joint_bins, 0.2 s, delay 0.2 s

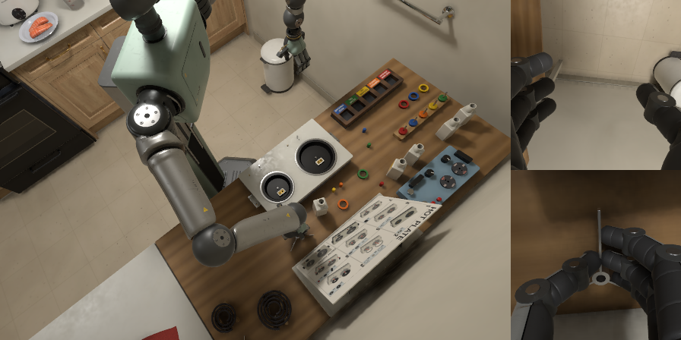R joints 80 57 -121 97 -51 -10 85, 447 -366 31, 0 0 -100, 73 68 0, 0, tips 0 -4 144, 23 12 146, 0 11 146, -23 22 147. L joints 96 70 -112 124 -75 -8 101, 393 343 185, 0 0 -100, -75 66 0, 73, tips 0 46 145, 23 -45 147, 0 -45 147, -23 -45 147. Torso joints 917. Base. Camera 484 -598 1204, -17 38 -91, 98 13 -13

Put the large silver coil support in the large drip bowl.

151 138 134 149 102 135 140 0 128 128 128 128 128 128 128 128 128 128 128 128 128 128 128 128 128 128 128 150 128 128 128 128 128 128 128 128 128 128 128 128 128 128 128 128
